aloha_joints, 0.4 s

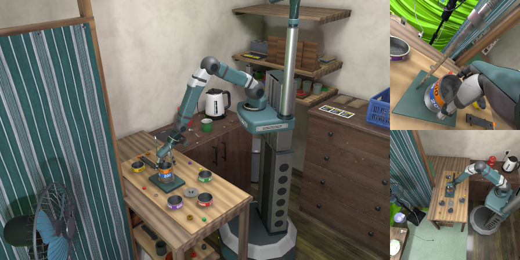R joints -16 50 104 -11 0, 618 178 117, 0 0 -100, 96 27 0, 66, tips 15 -9 124, 15 101 125, 7 43 73. Torso joints 792. Base. Camera 659 1692 1116, -13 -88 -46, -98 17 -5
[-0.282, 0.864, 1.821, -0.189, 0.007, 0.69, 0.015, -0.009, 0.124, 0.015, 0.101, 0.125, 0.007, 0.043, 0.073, 0.792, 0.000, 0.000, 0.000]

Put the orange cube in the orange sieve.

[-0.245, 0.729, 1.963, -0.198, -0.021, 0.69, 0.015, -0.009, 0.124, 0.015, 0.103, 0.124, 0.007, 0.044, 0.074, 0.792, 0.000, 0.000, 0.000]
